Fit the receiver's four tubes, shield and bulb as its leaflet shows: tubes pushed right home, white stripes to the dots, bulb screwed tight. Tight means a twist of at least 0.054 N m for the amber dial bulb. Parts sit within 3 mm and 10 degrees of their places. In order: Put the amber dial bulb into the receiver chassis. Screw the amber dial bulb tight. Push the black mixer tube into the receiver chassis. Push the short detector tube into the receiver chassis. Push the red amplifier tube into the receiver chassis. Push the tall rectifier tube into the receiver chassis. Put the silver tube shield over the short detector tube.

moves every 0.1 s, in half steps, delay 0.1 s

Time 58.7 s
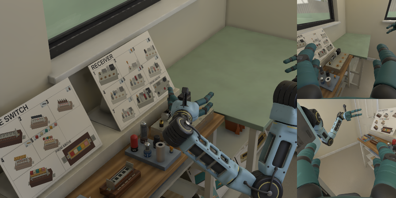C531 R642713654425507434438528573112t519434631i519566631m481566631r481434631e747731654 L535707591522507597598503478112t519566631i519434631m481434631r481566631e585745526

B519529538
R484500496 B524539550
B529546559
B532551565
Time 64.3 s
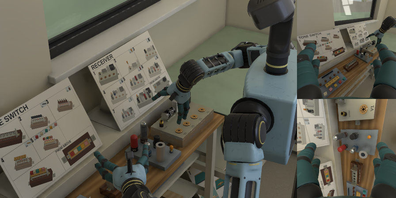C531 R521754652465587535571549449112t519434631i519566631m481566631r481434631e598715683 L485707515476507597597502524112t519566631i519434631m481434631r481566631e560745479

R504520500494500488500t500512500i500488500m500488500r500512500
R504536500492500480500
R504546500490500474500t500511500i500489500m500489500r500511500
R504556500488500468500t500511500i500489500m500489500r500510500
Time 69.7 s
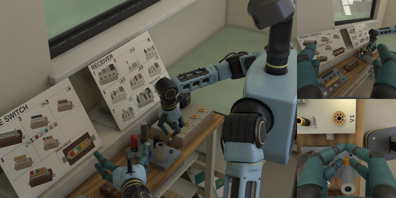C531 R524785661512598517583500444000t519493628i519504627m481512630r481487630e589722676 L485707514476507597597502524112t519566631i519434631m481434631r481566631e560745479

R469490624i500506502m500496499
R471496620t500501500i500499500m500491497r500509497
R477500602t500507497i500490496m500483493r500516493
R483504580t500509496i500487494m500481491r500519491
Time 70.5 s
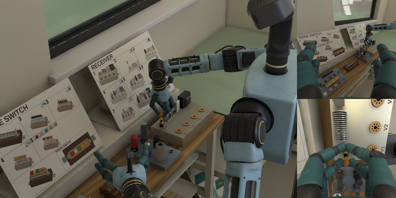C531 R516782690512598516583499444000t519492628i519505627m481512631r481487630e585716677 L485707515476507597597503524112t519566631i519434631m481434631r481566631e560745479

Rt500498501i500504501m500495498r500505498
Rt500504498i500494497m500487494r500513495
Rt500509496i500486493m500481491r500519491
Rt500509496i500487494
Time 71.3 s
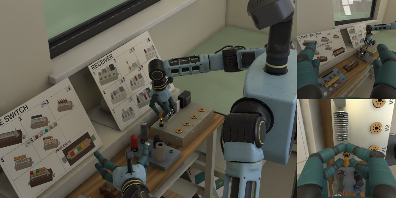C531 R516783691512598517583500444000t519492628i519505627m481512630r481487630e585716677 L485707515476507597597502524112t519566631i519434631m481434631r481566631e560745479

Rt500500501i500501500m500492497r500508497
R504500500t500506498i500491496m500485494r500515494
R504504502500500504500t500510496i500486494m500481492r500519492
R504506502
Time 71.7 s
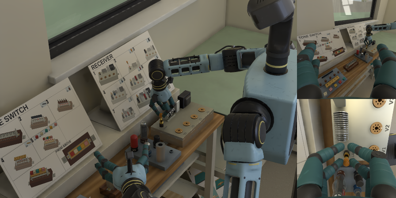C531 R516783691512598517583500444002t519490629i519508628m481512631r481487630e585716677 L485707515476507597597502524112t519566631i519434631m481434631r481566631e560745479

R504508502t500503498i500495497m500485493r500515493
R504508500t500496501i500505502m500495498r500505498
R502510500t500495502i500507503m500497499r500503499
R502510500
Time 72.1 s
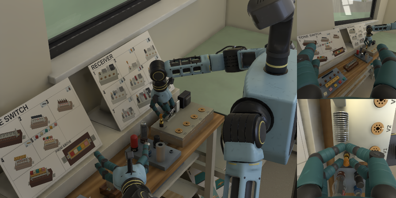C531 R516784691510598517583501444000t519492628i519505627m481512631r481487630e586717677 L485707515476507597597503524112t519566631i519434631m481434631r481566631e560745479

R502510500t500502499i500498499m500490496r500510496
Rt500508496i500489494m500483492r500517492
R502504500t500509496i500486493m500481491r500519492
Ri500490495r500518492
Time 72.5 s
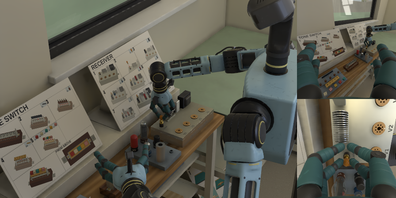C531 R516786691510598517583501444000t519491628i519506628m481512631r481487630e585717676 L485707515476507597597502524112t519566631i519434631m481434631r481566631e560745479

Rt500500501i500499500m500490496r500510496
Rt500495502i500507503m500497499r500503499
hold
Ri500505502m500496499
Rt500503499i500496498m500489496r500510496
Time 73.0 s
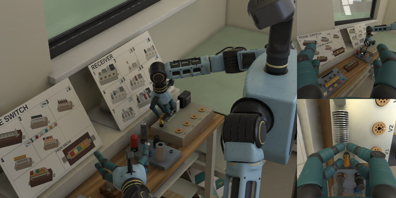C531 R516786691510598517583501444003t519489629i519508629m481513631r481486630e585717676 L485707515476507597597502524112t519566631i519434631m481434631r481566631e560745479

Rt500509497i500487494m500482492r500517493
Rt500510496i500486493m500481491r500518492
Ri500490495
Rt500501500i500498500m500488496r500511496
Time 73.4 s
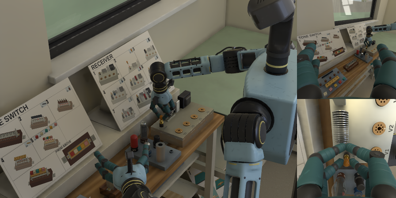C531 R516786691510598517583501444000t519493628i519504627m481512630r481487630e585717676 L485707515476507597597503524112t519566631i519434631m481434631r481566631e560745479

Rt500495502i500507503m500497499r500503499
hold
R502500498500502500500
R504500498500522500500t500504498i500494497m500487495r500512495
R506500494500550500500t500512494i500482491m500478489r500522490
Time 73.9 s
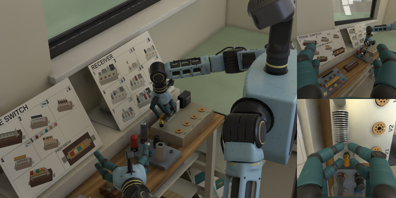C531 R516786691510598517582501443006t519488630i519510630m481513631r481486630e585717676 L485707515476507597597503524112t519566631i519434631m481434631r481566631e560745479

R510500490500586500500t500515493i500478488m500473485r500527486
R510500486500616502500t500510495i500485492m500476487r500524488
R508500482500634500500t500502499i500496498m500485493r500514494
R506500480500642500500t500495502i500506502m500494498r500504499
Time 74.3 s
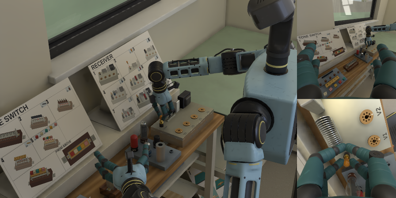C531 R517786689516598510546501411000t519493628i519504627m481512630r481488630e584718675 L485707515476507597597503524112t519566631i519434631m481434631r481566631e560745479

R502500480500646500500t500494502i500508502m500496498r500502499e482504486
R498500480500648500500i500507502m500496499r500503499
R494500482500648500500t500503499i500496498m500487495r500512495
R490500486500648500500t500512495i500483492m500477489r500522489
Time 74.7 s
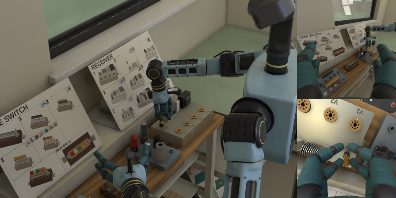C531 R517786686518598495466501406006t519488630i519511629m481513631r481486631e581720672 L485707515476507597597502524112t519566631i519434631m481434631r481566631e560745479

R488500488498648500500t500515493i500478488m500472485r500527486
R486500492498648500500i500483490m500473485r500526486
R484500496498648500500t500505497i500492496m500480490r500519491
R482500500500648500500t500498501i500502501m500490496r500510497
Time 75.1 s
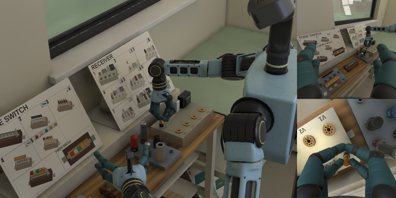C531 R515786683509598483408501461000t519493628i519504626m481512631r481488630e583722671 L485707514476507597597502524112t519566631i519434631m481434631r481566631e560745479

R484500504500648500500t500493502i500509503m500497499r500503499
R484500508500648500500t500494502e536524502
R486500512500648502500t500498500i500503501m500493497r500507497e536524502
R488500514500648502500t500508497i500489495m500482492r500518492e534524500
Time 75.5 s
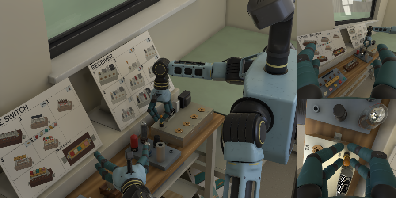C531 R511786683494598482409502542007t519487630i519511629m481513631r481487631e588726671 L485707514476507597597502524112t519566631i519434631m481434631r481566631e560745479

R492500516500648502500t500516493i500478488m500472485r500527486
R494500518500646502500r500526486
R498500520500646502500t500508496i500488493m500475487r500523488
R502500520500644502500t500501500i500497499m500484493r500514494
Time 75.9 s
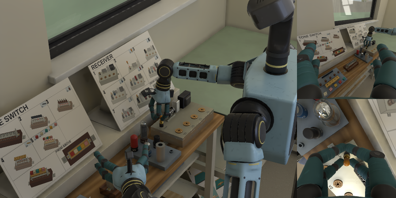C531 R509786686483598493470502596000t519493627i519504626m481512631r481488630e593730671 L485707515476507597597502524112t519566631i519434631m481434631r481566631e560745479

R506500518500628502500t500494502i500507503m500494498r500504498
R508500514500606502500t500493502i500509503m500496498r500503499
Rt500493502i500509503m500498499r500501499
R504500502502522500500t500493502i500510503m500503500r500498500
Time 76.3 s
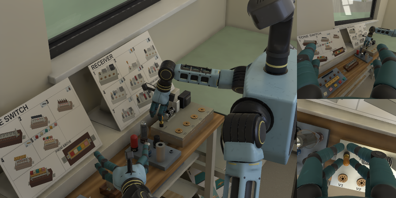C531 R509786689481598506538502592006t519488629i519510628m481513631r481486631e594734668 L485707515476507597597502524112t519566631i519434631m481434631r481566631e560745479

R500500498502480500500t500493501i500510502m500506500r500495500
R500500494502448500500m500506500
R498498490500416500500r500496500
R500498486500390500500i500502500
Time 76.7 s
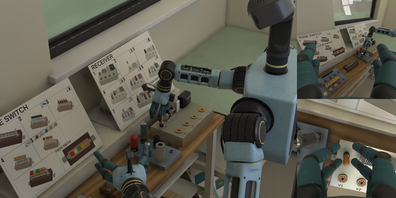C531 R509786688481598504528501596023t519480631i519520631m481518631r481482631e594734668 L485707515476507597597502524112t519566631i519434631m481434631r481566631e560745479

R502498484500372500500
R506498482500364500500t500501500i500499500
R510498484498362500500
R512498484498362500500
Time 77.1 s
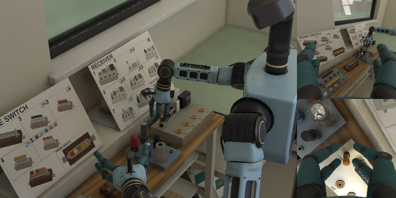C531 R509786685483598491459501591024t519480631i519520631m481520631r481480631e593731670 L485707515476507597597503524112t519566631i519434631m481434631r481566631e560745479

R514498488498362500500
R518498490500360500500
R518498494500360500500
R520498498504360500500
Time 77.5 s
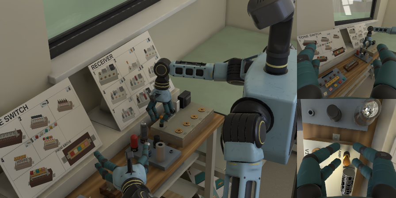C531 R512786683495598482406501535023t519481631i519520631m481520631r481480631e589727671 L485707515476507597597502524112t519566631i519434631m481434631r481566631e560745479

R518500504510360502500e478474506
R514500510518362506500
R510502516524362512500
R504502518528362520500
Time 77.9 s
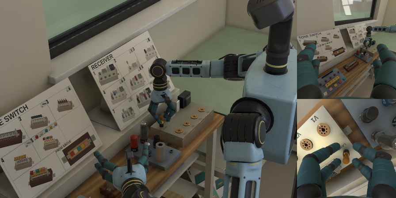C531 R514787684505599489409500458023t519481631i519520631m481520631r481480631e585723672 L485707515476507597597502524112t519566631i519434631m481434631r481566631e560745479

R496500516528362530500
R490498512524362536500
R486496504516362542500
R486494500506360542500
